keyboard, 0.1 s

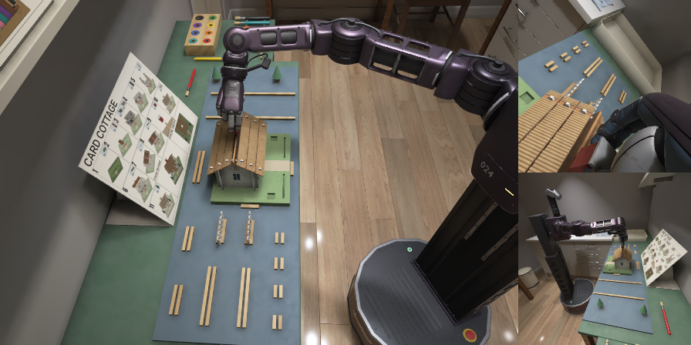R -93 673 670, -13 99 1, -6 0 -100, 19, tips 14 22 104, 20 54 106, 5 54 106, -8 35 47, -18 35 43. Base. Camera 877, -4 80 60, 100 5 0

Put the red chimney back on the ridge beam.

> x15
